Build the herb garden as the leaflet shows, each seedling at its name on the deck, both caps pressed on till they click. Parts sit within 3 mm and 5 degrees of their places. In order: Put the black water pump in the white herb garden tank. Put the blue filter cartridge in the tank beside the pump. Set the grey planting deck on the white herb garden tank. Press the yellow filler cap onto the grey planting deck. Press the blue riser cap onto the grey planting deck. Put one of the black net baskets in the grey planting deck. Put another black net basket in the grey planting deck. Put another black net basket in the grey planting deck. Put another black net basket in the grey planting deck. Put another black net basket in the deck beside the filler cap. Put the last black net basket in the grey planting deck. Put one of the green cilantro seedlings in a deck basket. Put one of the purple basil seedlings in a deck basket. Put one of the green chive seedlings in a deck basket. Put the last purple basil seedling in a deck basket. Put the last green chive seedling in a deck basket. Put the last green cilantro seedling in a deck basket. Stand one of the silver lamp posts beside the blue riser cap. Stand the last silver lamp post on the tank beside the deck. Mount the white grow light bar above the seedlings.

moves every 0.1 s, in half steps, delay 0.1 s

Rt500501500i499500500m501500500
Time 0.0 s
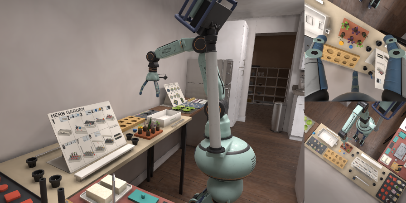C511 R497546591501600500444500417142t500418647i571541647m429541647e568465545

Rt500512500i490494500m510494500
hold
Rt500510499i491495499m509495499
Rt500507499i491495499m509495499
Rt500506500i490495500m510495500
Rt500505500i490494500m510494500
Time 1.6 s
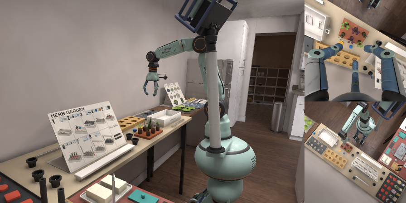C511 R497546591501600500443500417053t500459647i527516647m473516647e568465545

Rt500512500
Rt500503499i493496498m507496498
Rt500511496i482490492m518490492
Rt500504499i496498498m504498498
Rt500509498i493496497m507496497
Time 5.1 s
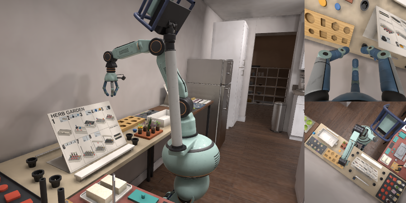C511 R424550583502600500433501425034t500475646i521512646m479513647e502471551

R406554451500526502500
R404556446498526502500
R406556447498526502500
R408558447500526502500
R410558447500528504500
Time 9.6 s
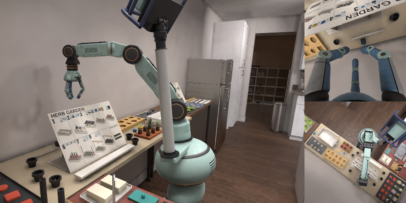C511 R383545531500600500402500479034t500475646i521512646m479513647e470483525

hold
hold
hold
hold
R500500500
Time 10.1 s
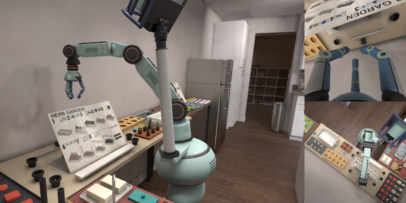C511 R383544532500600500402500479034t500475646i521512646m479513647e470483525

hold
hold
R486524505500504500500
R469552512500508500500
R456580519500512500500
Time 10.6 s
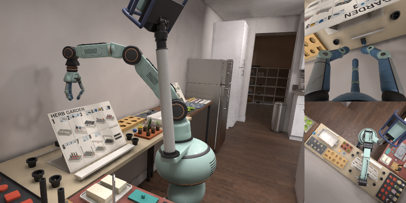C511 R381548533500600500402500481034t500475646i521512646m479513647e469485525

R450598520500514500500
R446612522500514500500
R446614520500514502500
R450612518500514502500
R454608519502514502500
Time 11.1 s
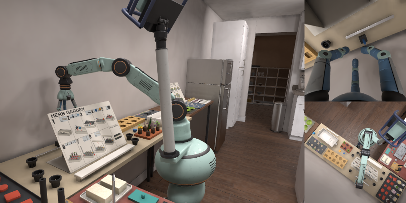C511 R368576538501600500400501494034t500475646i521512646m479513647e454501528

R467588513502512502500
R479566508500510502500
R492534503
hold
R500500500
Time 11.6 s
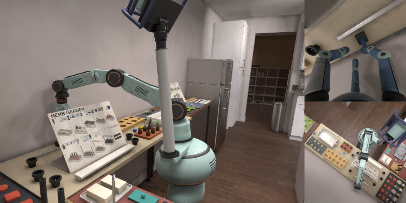C511 R361594540500600500400500502034t500475646i521512646m479513647e446516529

hold
hold
R501488488500508500500
R500482478500518500500
R484500473500526500500
R470526474500528500500
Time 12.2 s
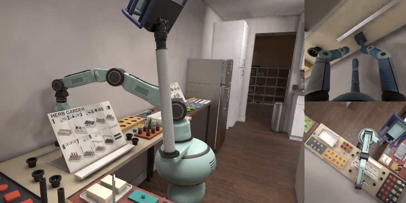C511 R361592538500600500400500508034t500475646i521512646m479513647e446514528

R477546484500518500500
R492550495500508500500
R500542500500502500500
R500534500
R500518500
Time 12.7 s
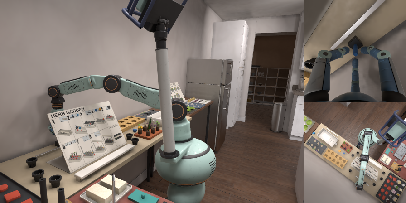C511 R357602535500600500403500523034t500475646i521512646m479513647e442524526

hold
hold
Rt500504500i496498500m504497500
hold
Rt500504501m505497500
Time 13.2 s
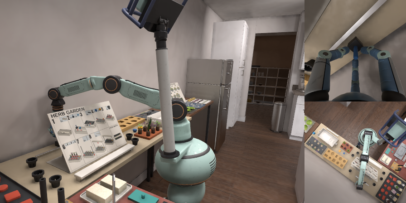C511 R357604535500600500403500522032t500476646i521512646m479512647e442524526

Rt500504500i496498500m505497499
Rt500505500m505497500
Rt500505500i496498500m504498500
Rt500505500i496498500m504498500
Rt500505500i496498500m505497500
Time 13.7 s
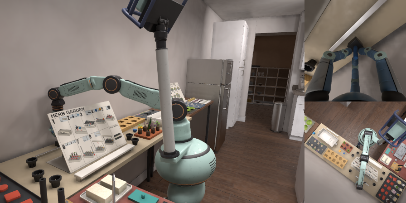C511 R357604535500600500403500522017t500483647i515509646m487508647e442524526

Rt500505500i496498500
Rt500505500i496497500m505497500
Rt500503498i497498498m504498497
Rt500509495i489493493m512493492
Rt500514491i481489487m519489486
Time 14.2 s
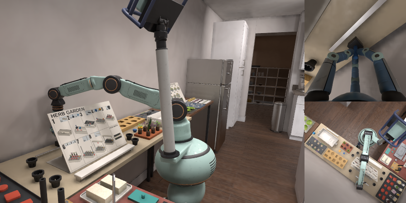C511 R357604535500600500403500522009t500488647i512507647m490506648e442524526

Rt500516491i479488486m521488485
R500498500
R500496500
R500486500
R504458502
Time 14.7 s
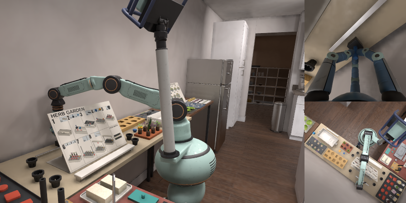C511 R357604535500600500403500522006t500489646i511506646m491505646e442524526

R514428505
R527404512
R539388517
R549382520
R555386520
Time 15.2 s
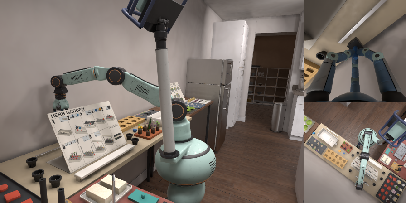C511 R362583537500600500402499522006t500489646i511506646m491505646e448510527

R563388521
R569392521
R575394520500502498500
R579398518
R587408517
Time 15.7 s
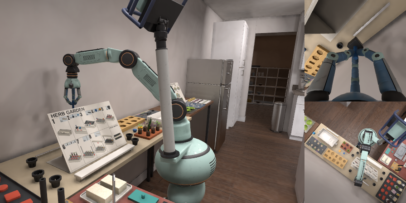C511 R380553542499600500403499523006t500489646i511506646m491505646e466487529

R595416515
R605428512
R616444507
R620472501
R627496498
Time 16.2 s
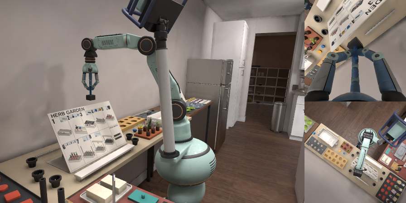C511 R407532546499600500403499523006t500489646i511506646m491505646e492470527

R623522493m520490486
R617542491
R611560493
R605572492
R597580491500502498500
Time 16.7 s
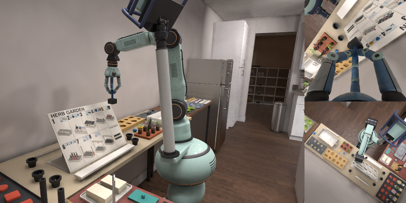C511 R440540544499600500403499523006t500489646i511506646m491505646e523461521

R587586493
R567582495
R544570497
R522540500
hold
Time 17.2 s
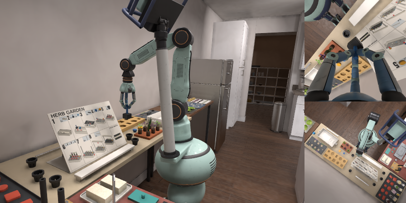C511 R461562542500600500403500524006t500489646i511506646m491505646e534461516

R500500500
hold
hold
B500498500
B500494500
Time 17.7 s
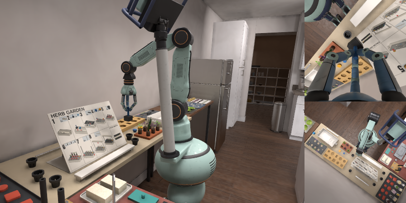C511 R462564542500600500403500524006t500489646i511506646m491505646e534461516

B500489500
B500485500
B500481499
B500477499
B500474499
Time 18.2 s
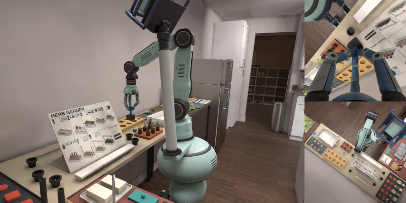C511 R465564549500600500403500524006t500489646i511506646m491505646e538461522

B500472500
B499469500
B499466499
B500464499
B500463499
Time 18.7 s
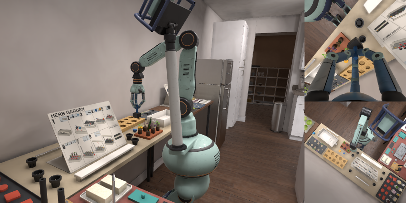C511 R475564563500600500403500524006t500489646i511506646m491505646e546461536

B500463499
B500463499
B500462499
Ri479488485m520491487 B500463499
B499465500
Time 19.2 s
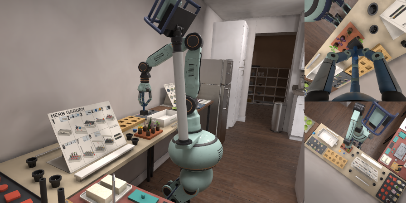C511 R485564581500600500403500524006t500489646i511506646m491505646e557461553

B499467500
B500469499
B500472499
B500474499
B500478500
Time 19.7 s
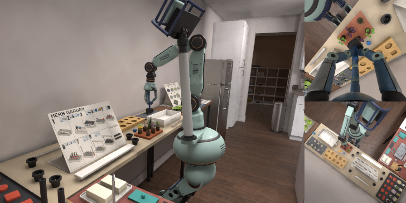C511 R494564596500600500403500525006t500490646i511506646m491505646e566461568

B500482500
B500486500
B500490499
B500494500
hold
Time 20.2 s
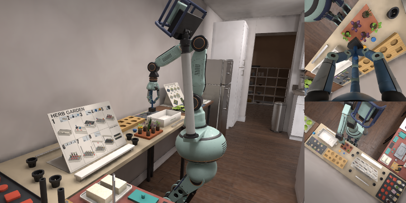C511 R499564603500600500403500525006t500490646i511506646m491505646e571461576

hold
R506504521
R514510549
R516518575
R517528592
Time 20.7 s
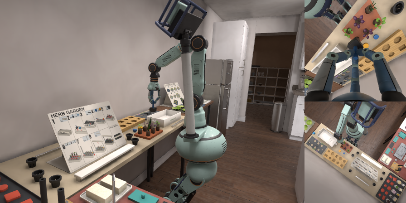C511 R501565610500600500403500525006t500490646i511506646m491505646e570461576

R518534604
R520536610
R522544606
R523556598
R520570578
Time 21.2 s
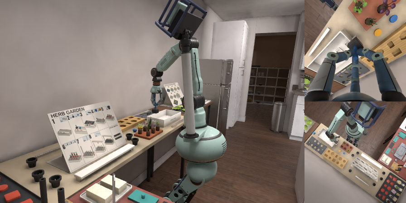C511 R506576638500600499403500525006t500490646i511506646m491505646e555462584

R516578557
R510572533
R505556512
R502530502
R500510500
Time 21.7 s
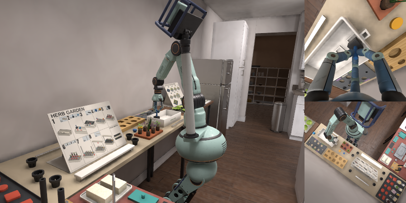C511 R509593648500600499403500525006t500490646i511506646m491505646e543467599

hold
R500500500502500500500
hold
hold
R506516500500496500500
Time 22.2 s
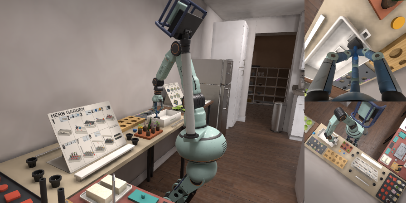C511 R509594649500600500403500525006t500490646i511506646m491505646e543467600

R508534501500494502500
R506538500
R502532500
R500518500
hold
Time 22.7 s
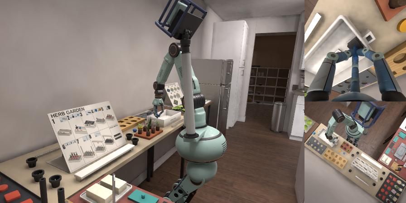C511 R510602649499600500402499522006t500490646i510506646m491505646e540470604

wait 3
Rt500508496i489494494m510495495
Rt500499500i499500500m501500500
Rt500498500i502501500m498501500
Rt500496500i503502500m497502500
R500502500t500491500i508504500m491505500
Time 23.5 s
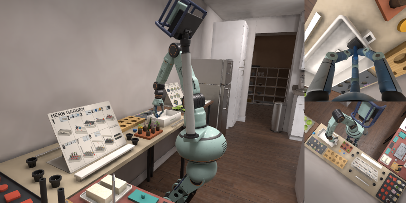C511 R510602649499600500402499522011t500487646i512508646m489506647e540470605

Rt500491500i508504500m491505500
Ri505502500m494504500
Ri501501500
hold
hold
R500476500t500487500i511506500m489506500
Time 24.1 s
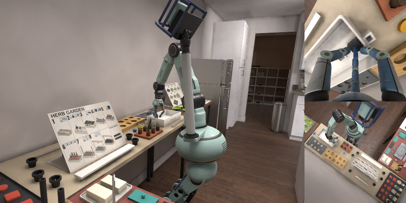C511 R510602649499600500402499522028t500478646i519511646m481511647e539470605

R502452504t500486500i512507500m488507500
R508434527500494500500t500489500
R514432557500488500500
R523452588500486498500
R530478609500486498500
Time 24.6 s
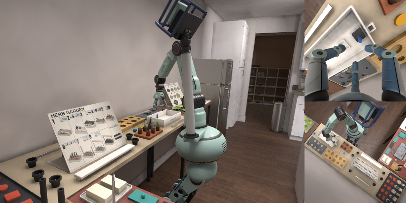C511 R512588657499600500401499516056t500464646i530518646m470518647e545467600

R535496619500484498500
R539504619500482500500
R539510615502480500500
R541512614502480498500
R543514618502478498500
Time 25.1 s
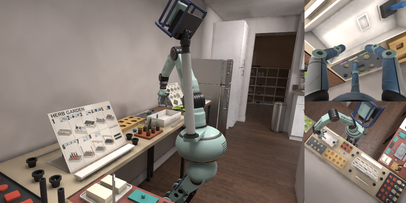C511 R522587689499600499400499500056t500464646i531518646m469518647e543475618

R543516618502476500500
R543518616502476500500
R544520612504476498500
R546522612504474498500
R544526610502472500500
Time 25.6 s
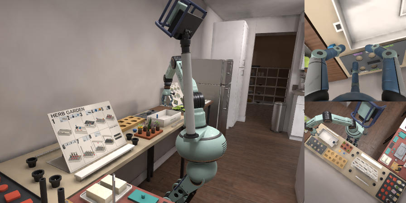C511 R534592720500600499403500477056t500464646i531518646m469518647e546490641

R540538605502472500500
R535548593504472500500
R523550562504476500500
R511548535502482500500
R503530514502490500500
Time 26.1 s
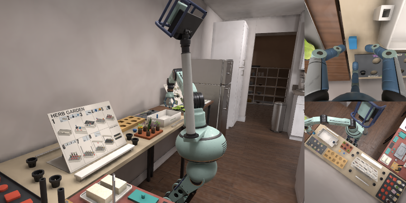C511 R544602743500600499411500454056t500464646i531518646m469518647e552515659

hold
R500502500
hold
hold
hold
R502520496
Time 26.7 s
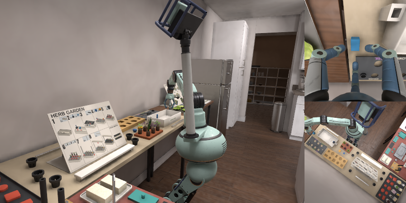C511 R544605744500600500413500452056t500464646i531518646m469518647e552518661

R504542494
R502550498
R500546500
R500526500
hold
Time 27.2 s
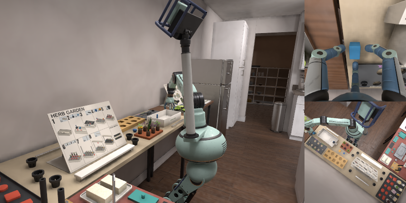C511 R544615743500600500413500452056t500464646i531518646m469518647e552522662

hold
hold
Rt500504500i496498500m504497500
hold
Rt500504500i497498500m504497500
Rt500504500i497498500m504498500
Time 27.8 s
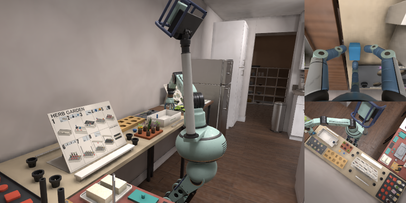C511 R544616743500600500413500452049t500467646i528517646m472516647e552522662

Rt500504500i497498500m504498500
Rt500504500i497498500m504498500
Rt500504500i497498500m504498500
Rt500504500i497498500m504498500
Rt500504500i497498500m504498500
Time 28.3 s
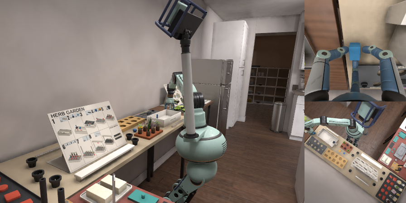C511 R544616743500600500413500452038t500474646i524514646m478513647e552522662

Rt500504500i497498500m504497500
Rt500504500i497498500m504497500
Rt500499500i501500500m501499500
Rt500505498i493496497m507496496
Rt500511495i486492493m514492492
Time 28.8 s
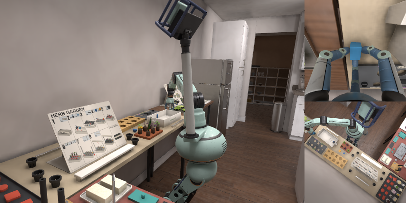C511 R544616743500600500413500452032t500476646i522513647m481511647e552522662

Rt500515493i481489490m518490490
Ri484489492m514492493
R500496500t500509497i491491496m505497498
R500488500
R498468494t500509496i492490495
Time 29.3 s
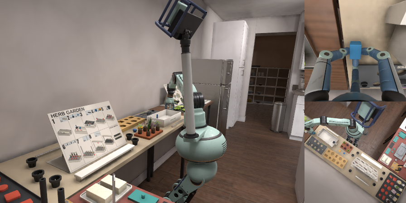C511 R544615743500600500413500452024t500478646i518513645m486508644e552522662

R493440483
R487420463500502500500
R479412436
R475424414t500511495i490488494m506495497
R472440398t500513495i488487493m508494496
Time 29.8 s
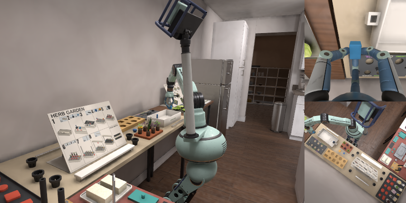C511 R541597733500600501412500452025t500478646i518512645m486508644e550506654

R471458387t500514494i487485492m510493495
R471476381i487485491
R469492379t500515493m509494495
R469506379498502500500m508494495
R467520379
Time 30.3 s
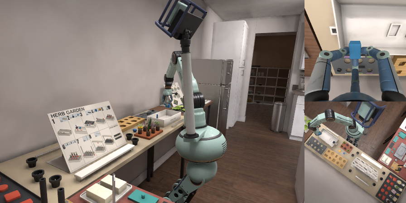C511 R533589701500600501412500453024t500478646i519511645m487507644e547482631

R465530385
R462540389
R462548401i487485491m507494496
R466552421
R476550450
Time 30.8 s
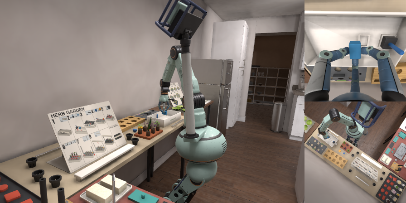C511 R523600672500600501412501453024t500478646i519511645m487507644e543473616

R488538475498502500500m506495497
R497518492t501513494i489486492m502496498
Rt501511495i491488494m499498500
Rt501511495
R500500500t501513495
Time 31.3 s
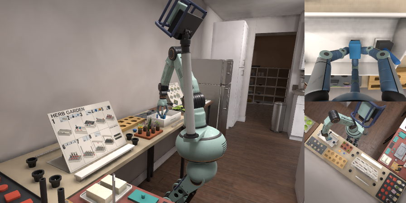C511 R521606667500600501411500454025t500477646i519511645m486507645e540475617

hold
hold
R492516503496502494500
R485532507495504490500
R487536507
R496530502
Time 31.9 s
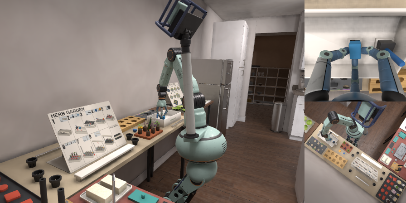C511 R520609668504600498411503455025t500478646i519511645m485507645e537478620

R502518498500500500500
R500506500i488489494m510496495
Rt501512495i491489495m506499498
Rm505499498
Ri490488494
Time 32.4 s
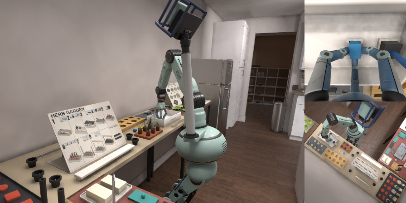C511 R519614668505600498411504455024t500478646i520511646m487506644e535480623

Rt501512495m504498498
Rt501512495
Rt501512495
Rt500509496i493492496m503499498
Rt500503499i498497499m501500500
Rt500499500i501500500m499501500
Rt500497500i503501500m497502500
Rt500495500i504502500m496503500
Rt500490500i509505500m488507501
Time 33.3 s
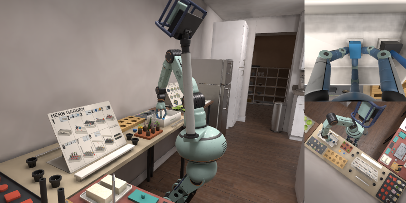C511 R519613668505600498411503455028t500476646i521512646m485507645e535480623

Ri506504500m489507501
Rt500496500m491506501
Ri501501501
Rm498502501
hold
